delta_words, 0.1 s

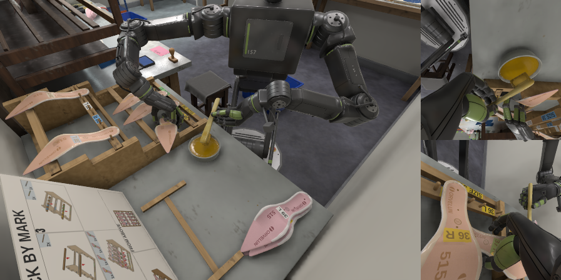R -169 542 564, -2 96 -28, 98 8 20, 57, tips 14 14 125, 21 86 125, 4 85 125, -10 40 66, -22 39 60. L 11 482 540, -99 6 13, -10 -96 -26, 4, tips 14 -38 124, 21 -55 122, 4 -59 125, -12 -55 120, -28 -65 110. Base. Camera 1387, -1 75 67, 100 1 0

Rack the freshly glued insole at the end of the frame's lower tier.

R right 0t500500500i500500500m500500500r500500500l501500500 L right 0 close 4t502486495i499507497m500500500r501502499l500500500 B500500500
